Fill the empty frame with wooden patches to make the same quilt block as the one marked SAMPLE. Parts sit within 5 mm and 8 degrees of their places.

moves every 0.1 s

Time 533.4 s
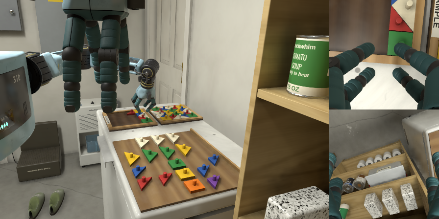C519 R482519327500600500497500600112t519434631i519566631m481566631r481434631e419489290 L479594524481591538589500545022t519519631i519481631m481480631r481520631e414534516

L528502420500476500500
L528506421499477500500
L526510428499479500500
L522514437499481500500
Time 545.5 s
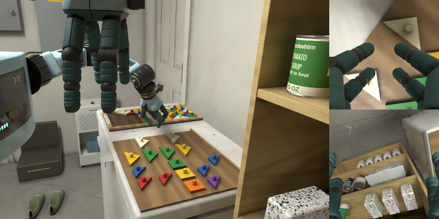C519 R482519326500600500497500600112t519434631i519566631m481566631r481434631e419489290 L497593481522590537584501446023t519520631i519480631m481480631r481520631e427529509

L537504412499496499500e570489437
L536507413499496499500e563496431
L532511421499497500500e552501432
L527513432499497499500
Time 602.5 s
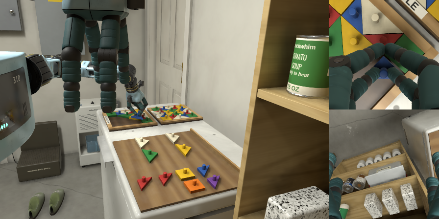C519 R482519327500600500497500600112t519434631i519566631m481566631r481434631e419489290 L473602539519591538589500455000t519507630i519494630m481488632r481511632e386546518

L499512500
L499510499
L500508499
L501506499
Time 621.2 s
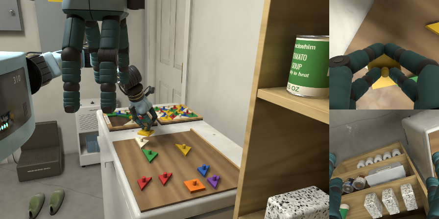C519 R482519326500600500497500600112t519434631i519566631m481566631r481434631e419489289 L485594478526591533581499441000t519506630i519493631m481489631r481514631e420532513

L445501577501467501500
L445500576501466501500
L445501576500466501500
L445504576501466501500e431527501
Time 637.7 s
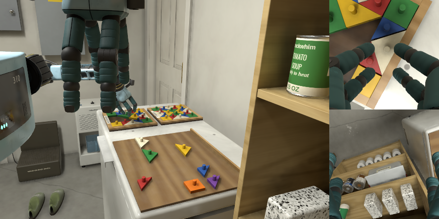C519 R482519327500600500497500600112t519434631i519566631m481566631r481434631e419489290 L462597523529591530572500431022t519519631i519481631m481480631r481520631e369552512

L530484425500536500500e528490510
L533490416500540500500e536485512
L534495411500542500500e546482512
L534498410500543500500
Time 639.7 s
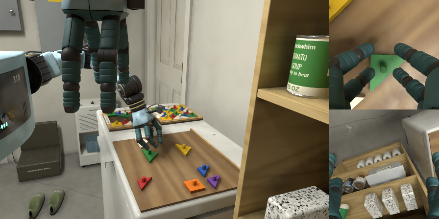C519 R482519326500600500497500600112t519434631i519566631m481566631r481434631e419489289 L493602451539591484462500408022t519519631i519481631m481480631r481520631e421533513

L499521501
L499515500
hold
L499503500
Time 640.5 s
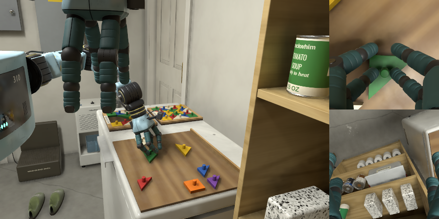C519 R482519326500600500497500600112t519434631i519566631m481566631r481434631e419489289 L494608451539591484462500408014t519516631i519485631m481485631r481516631e422534513

Lt500496500i500505500m500506500r500495500
Lt500496500i500505500m500506500r500495500
Lt500496501i500505500m500501500r500500499
Lt500496500i500505500m500500499r500500499
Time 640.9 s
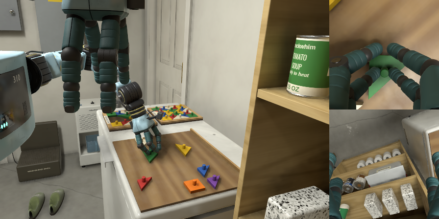C519 R482519326500600500497500600112t519434631i519566631m481566631r481434631e419489289 L494608451539591484462500408004t519511631i519490631m481488632r481513632e422534513

Lt500495500i500505500
Li500502500m500503499
L499498500t500497498i500504497m500508497r500494498
L499492500t500497498i500506497m500509497r500493498
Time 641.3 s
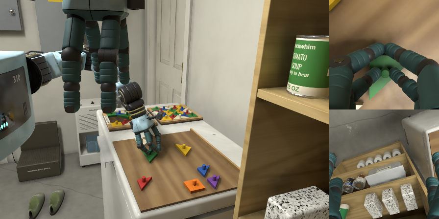C519 R482519326500600500497500600112t519434631i519566631m481566631r481434631e419489289 L494608451539591484462500408000t519507631i519494631m481489631r481514631e422534513

L499485500t500499499i500504498m500507498r500494499
L499479500m500506498r500495498
L499477500
L499483500
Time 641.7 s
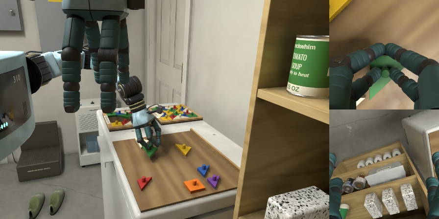C519 R482519326500600500497500600112t519434631i519566631m481566631r481434631e419489289 L493603451539591484462500408000t519507631i519494631m481490631r481514631e420533513

L499490500
hold
hold
hold
L498492504500498500500
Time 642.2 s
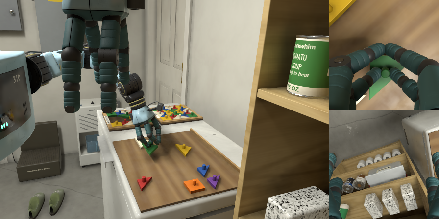C519 R482519326500600500497500600112t519434631i519566631m481566631r481434631e419489289 L494600451539591484462500408000t519507631i519494631m481490631r481514631e420533513

L496485510500495500500
L492482524500488500500
L487484540500481500500
L482489559500472500500
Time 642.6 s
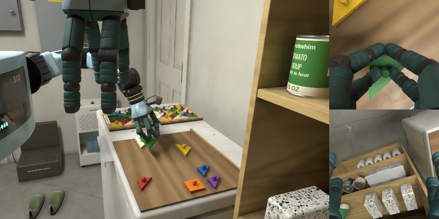C519 R482519326500600500497500600112t519434631i519566631m481566631r481434631e419489289 L492596458541591488472500404000t519507631i519494631m481490631r481514631e413534516

L477492572500465500500
L475496581500460500500
L473498585500458500500e442527503
L472499586501457501500e448528499
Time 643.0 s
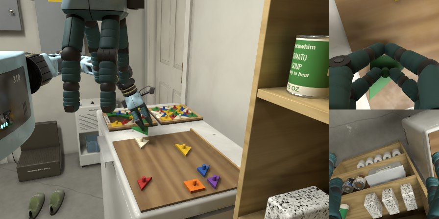C519 R482519327500600500497500600112t519434631i519566631m481566631r481434631e419489289 L484594482542590504512499401000t519507631i519494631m481490631r481514631e394541518

L471500586501457501500
L471500585501457501500
L470501586501457501500
L470504586501457501500e475511494
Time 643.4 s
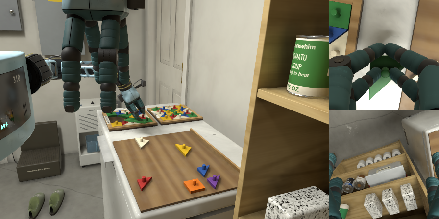C519 R482519326500600500497500600112t519434631i519566631m481566631r481434631e419489289 L474594510535591522555499417000t519507631i519494631m481490631r481514631e380549516

L470508584501458501500e482509495
L472511576501462500500e488507496
L476513565501467500500e493503498
L481513549502475500500e497501499
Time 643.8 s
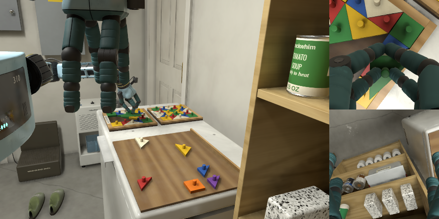C519 R482519327500600500497500600112t519434631i519566631m481566631r481434631e419489290 L464597535523591534585499447000t519507631i519494631m481490631r481514631e375551515

L487511533502483501500
L492508519502490501500
L496504509501495500500
L498501503
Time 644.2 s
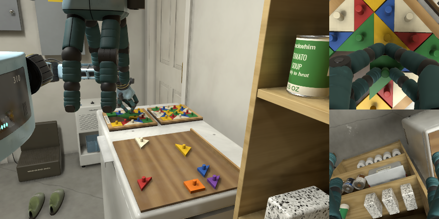C519 R482519327500600500497500600112t519434631i519566631m481566631r481434631e419489290 L460600543516591538592500461000t519507631i519494631m481490631r481514631e375551515

hold
hold
hold
L499504500
L499509500
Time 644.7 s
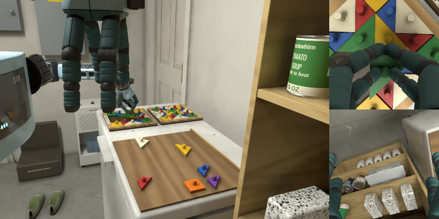C519 R482519327500600500497500600112t519434631i519566631m481566631r481434631e419489290 L460600543517591539592500461000t519507631i519494631m481490631r481514631e375551515

L499512500
L498513499
L499512499
L499510499
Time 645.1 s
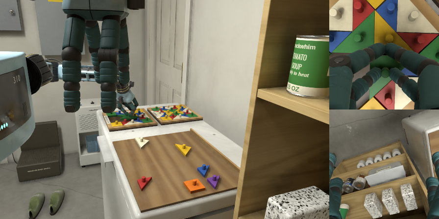C519 R482519327500600500497500600112t519434631i519566631m481566631r481434631e419489290 L460605544516591539592500461000t519507631i519494631m481490631r481514631e375551515

L501508499
L503506499
L504504498
L503503498
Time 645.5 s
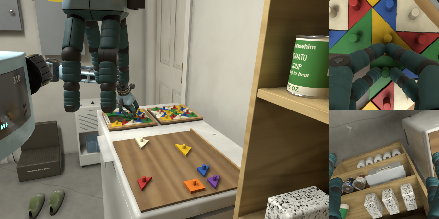C519 R482519327500600500497500600112t519434631i519566631m481566631r481434631e419489290 L461607544516591539592500461000t519507631i519494631m481490631r481514631e376550515

hold
L500500499
hold
hold
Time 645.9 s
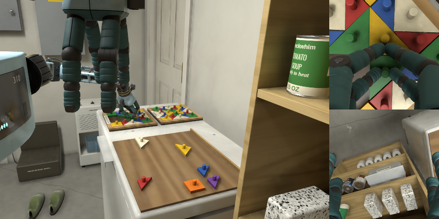C519 R482519327500600500497500600112t519434631i519566631m481566631r481434631e419489290 L462608543516591539592500461000t519507631i519494631m481490631r481514631e377550515

Lt500500499i500502499m500505498r500495499
Lt500505500i500496500m500499499r500500499
Lt500510501i500489501m500493500r500504500
Lt500511501i500487501m500491500r500505500
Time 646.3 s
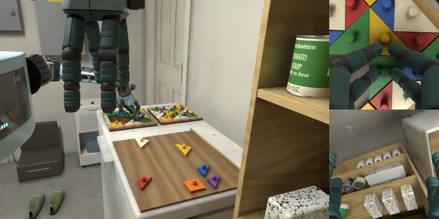C519 R482519327500600500497500600112t519434631i519566631m481566631r481434631e419489290 L462608543517591539592500461005t519512631i519491631m481488631r481515631e377550515

Lm500492500r500505500
Lm500496500
hold
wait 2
L499498499
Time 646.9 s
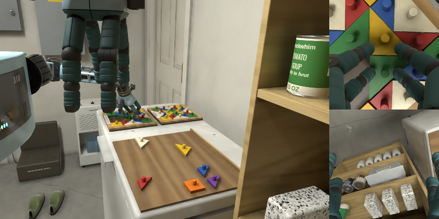C519 R482519327500600500497500600112t519434631i519566631m481566631r481434631e419489290 L462608543517591539592500461023t519520631i519481631m481481631r481520631e377550515

L499495499
L499489499e499504499
L501482498
L503476494
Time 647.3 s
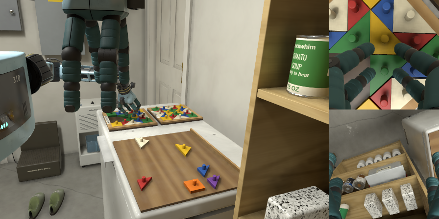C519 R482519327500600500497500600112t519434631i519566631m481566631r481434631e419489290 L462604543517591539592500461023t519520631i519481631m481481631r481520631e376551515

L510473485
L520472472
L532475457
L542480444
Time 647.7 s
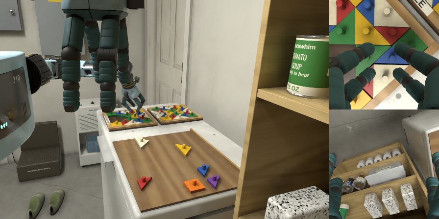C519 R482519327500600500497500600112t519434631i519566631m481566631r481434631e419489290 L470596534517591539592500461023t519520631i519481631m481481631r481520631e382548517

L549487435
L552493429
L553496427
L553498427e579466480
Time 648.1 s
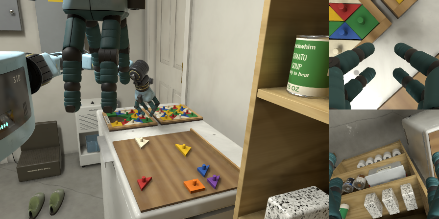C519 R482519327500600500497500600112t519434631i519566631m481566631r481434631e419489290 L488594513516590539592500461023t519520631i519481631m481481631r481520631e404538518

L553499426e580468470
L554499427
L554501426
L554505426
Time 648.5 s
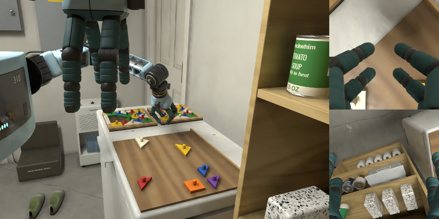C519 R482519326500600500497500600112t519434631i519566631m481566631r481434631e419489290 L506594490516590540592501462023t519520631i519481631m481481631r481520631e429528508

L551509430
L545513438499500499500
L536514450
L525513464
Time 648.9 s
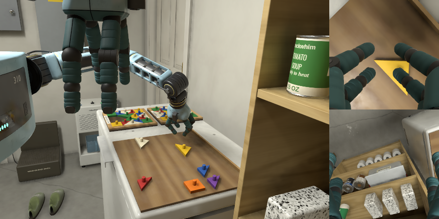C519 R482519326500600500497500600112t519434631i519566631m481566631r481434631e419489289 L520597473515591539592501462023t519520631i519481631m481481631r481520631e448528491

L515510478
L507506490
hold
L501501499
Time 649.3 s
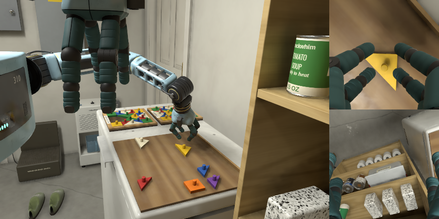C519 R482519326500600500497500600112t519434631i519566631m481566631r481434631e419489289 L524600468516591539592500462023t519520631i519481631m481481631r481520631e452530486

L500500500
L500500500500500500500
hold
hold
L498507501
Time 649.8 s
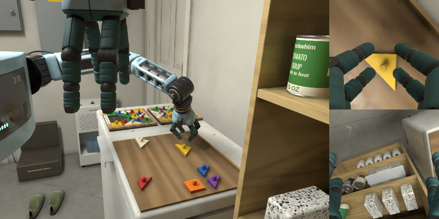C519 R482519326500600500497500600112t519434631i519566631m481566631r481434631e419489289 L524600468516591539592500462023t519520631i519481631m481481631r481520631e452530486

L498515501
L498521501
L498521501
L498515501
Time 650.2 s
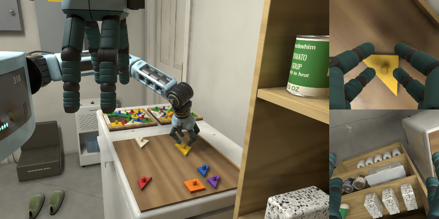C519 R482519326500600500497500600112t519434631i519566631m481566631r481434631e419489289 L524605468516591539592500462023t519520631i519481631m481481631r481520631e453533485

hold
hold
Lt500495500i500506500m500505500r500496501
hold
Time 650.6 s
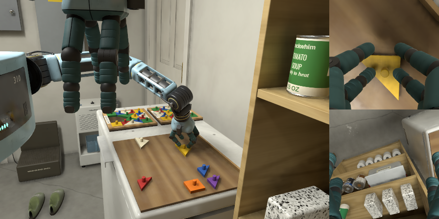C519 R482519326500600500497500600112t519434631i519566631m481566631r481434631e419489289 L524608468516591539592500462021t519519631i519482631m481481631r481519631e453534485

Lt500495500i500506500m500505500r500495500
Lt500494500i500506500m500505500r500494500
Lt500495500i500506500m500505500r500494500
Lt500494500i500506500m500505500r500494500
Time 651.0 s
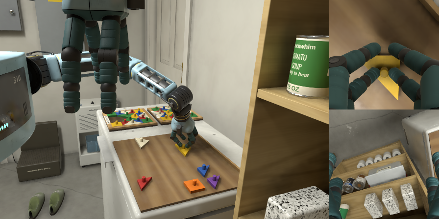C519 R482519326500600500497500600112t519434631i519566631m481566631r481434631e419489289 L524608468516591539592500462006t519512631i519489632m481487631r481513632e453534485

Lt500494500i500506500m500501500r500499500
Lt500494499i500505499
L499499500t500498499i500504498m500505498r500494498
L499493500t500498498i500506497m500509497r500490497
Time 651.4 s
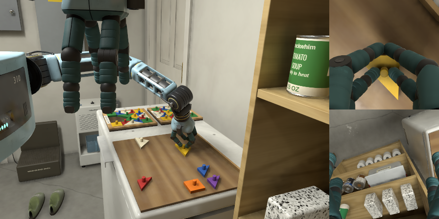C519 R482519326500600500497500600112t519434631i519566631m481566631r481434631e419489289 L524608468516591539592500462000t519507631i519493632m481487632r481513632e453534485

L499486500i500505497m500507497r500492497e500492499
L499479500t500498499i500504498e499487499
L499477500e499487499
L499482500e499493500
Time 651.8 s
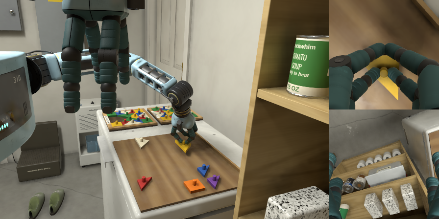C519 R482519326500600500497500600112t519434631i519566631m481566631r481434631e419489289 L524602468516591539592500461000t519507631i519494631m481488631r481512632e453530486

Lt500498499
Lm500507498
hold
hold
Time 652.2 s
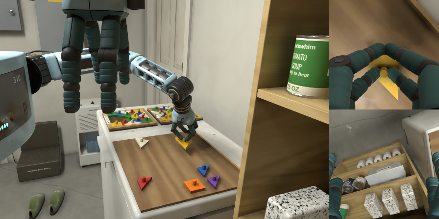C519 R482519326500600500497500600112t519434631i519566631m481566631r481434631e419489289 L524600468516591539592500462000t519507630i519494631m481488632r481512632e452530486

hold
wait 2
L498499501
hold
hold
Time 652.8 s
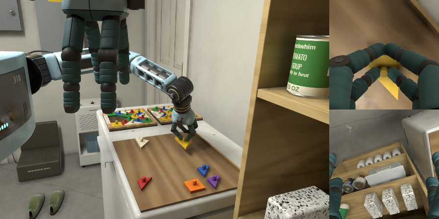C519 R482519326500600500497500600112t519434631i519566631m481566631r481434631e419489289 L524600468516591539592500462000t519507630i519494631m481488632r481512632e452530486

hold
hold
L496492503
L492486508
L482483519
